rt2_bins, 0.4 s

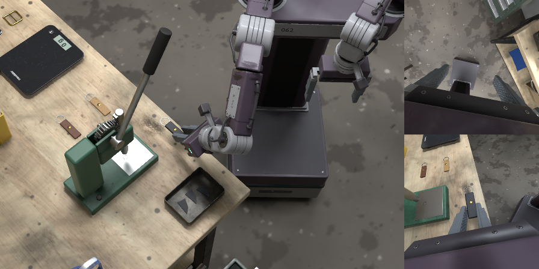R 431 -406 66, -47 -48 -74, -71 70 0, 23. L 406 -28 237, 0 0 -100, 0 -100 0, 110. Camera 1239 -423 1528, -48 4 -87, 0 100 5

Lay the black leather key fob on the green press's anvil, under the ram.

0 132 127 129 128 128 132 255 128 128 128 128 128 128 0
